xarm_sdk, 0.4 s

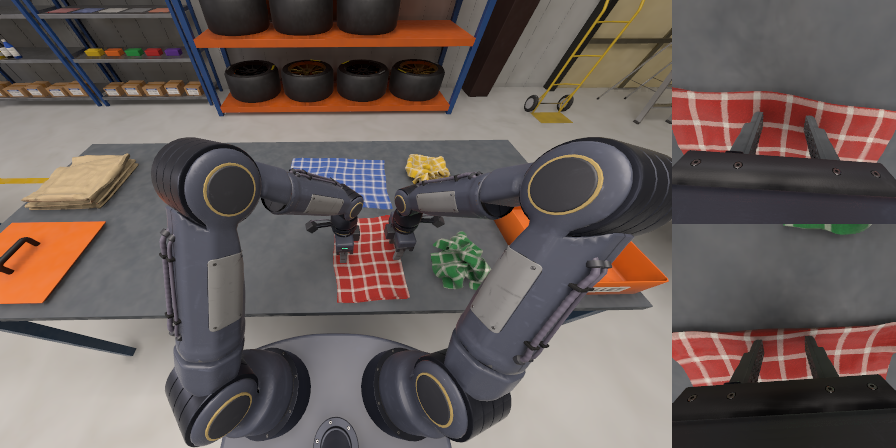R 422 -186 851, 0 -1 -100, -100 -5 0, 49. L 412 -21 850, -1 0 -100, 100 6 -1, 49. Base. Head 0 52. Camera 48 -1 1459, 61 0 -79, 0 -100 0
right.set_servo_cartesian([421.9, -186.4, 850.6, -179.8, -0.4, -86.9])
right.set_gripper_position(382)
left.set_servo_cartesian([411.9, -21.0, 850.2, -179.6, 0.0, 93.2])
left.set_gripper_position(382)
base.move(0.0, 0.0, 0.0)
head.move(0.0, 52.1)

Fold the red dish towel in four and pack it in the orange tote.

right.set_servo_cartesian([421.9, -184.4, 833.4, -179.7, -0.4, -86.9])
left.set_servo_cartesian([411.6, -23.8, 833.3, -179.7, 0.0, 93.2])
base.move(0.0, -0.1, 0.0)
